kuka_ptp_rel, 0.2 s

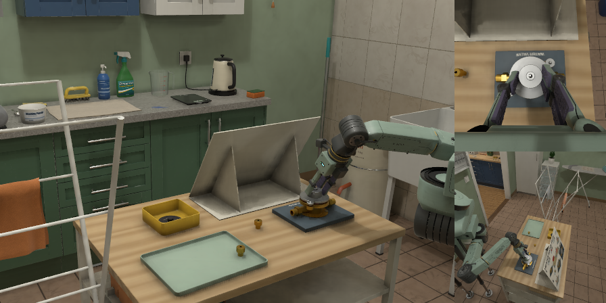R joints 95 98 -68 136 -97 88 68, 614 -189 97, 46 -22 -86, -44 -90 0, 42. Torso joints 617. Base. Camera 95 1178 681, 50 -81 -31, -85 -53 3

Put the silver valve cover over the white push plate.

PTP_REL {A1 0.07, A2 -0.26, A3 -0.60, A4 0.37, A5 -0.60, A6 -0.23, A7 0.24}
GRIP(33.1)
